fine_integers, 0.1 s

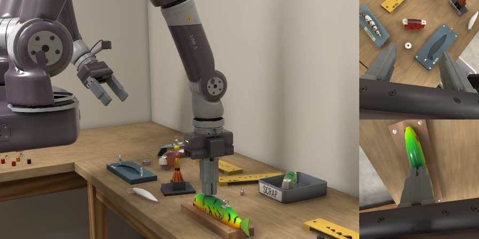R 396 -195 71, -1 0 -100, 100 -5 -1, 2. L 371 353 200, 41 -57 -71, -82 -58 -1, 71. Base. Camera -142 -1259 446, 40 90 -18, 91 -41 -3
39643,-19523,7107,-22757,-21614,66,200,37056,35322,19994,23289,-12068,9660,7098,0,0,0

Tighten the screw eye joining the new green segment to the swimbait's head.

39622,-19539,7044,-27002,-16041,24,0,37062,35325,19984,23287,-12066,9666,7098,11,-8,0
